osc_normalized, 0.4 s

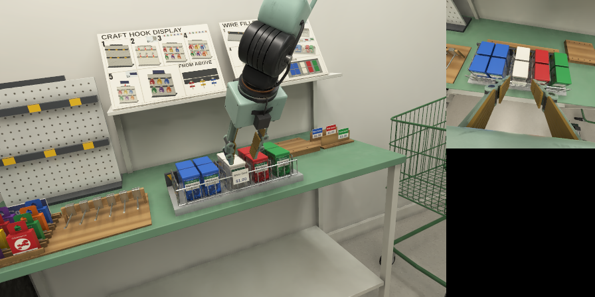R 521 724 155, 58 1 -82, 1 -100 0, 63. Base. Camera -180 981 425, 91 -26 -32, -31 -94 -12

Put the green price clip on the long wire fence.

[0.179, -0.534, 0.071, 0.000, 0.000, 0.000, 0.28, 0.000, 0.000, 0.000]
